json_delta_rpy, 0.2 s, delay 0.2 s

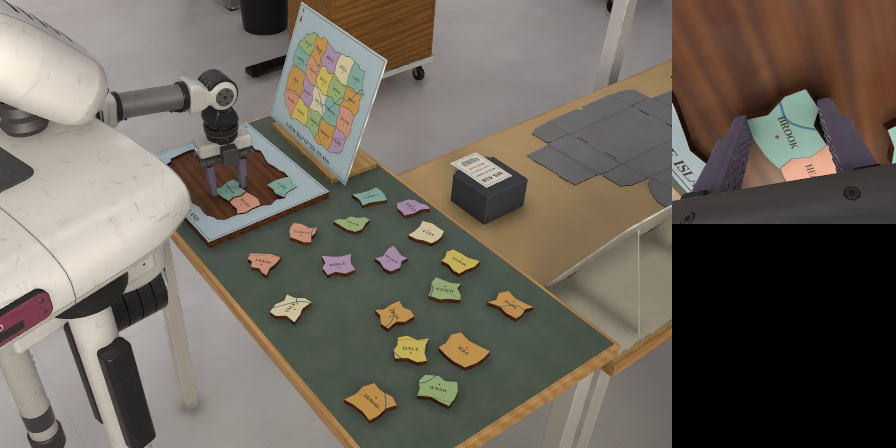R 679 278 27, 0 -1 -100, 93 -38 0, 53. Base. Camera -172 -760 973, 59 51 -62, 65 -76 -1

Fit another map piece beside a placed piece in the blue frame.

{"arm": {"grip": 0.62}}
